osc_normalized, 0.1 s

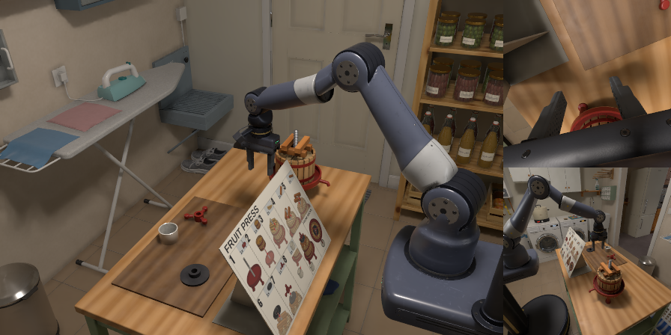R 600 -160 208, 0 2 -100, 99 -13 0, 58. Base. Camera 127 928 942, 36 -77 -52, -91 -40 -3

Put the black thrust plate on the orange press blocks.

[0.056, 0.158, -0.054, 0.045, -0.004, -0.032, -0.05, 0.000, 0.000, 0.000]
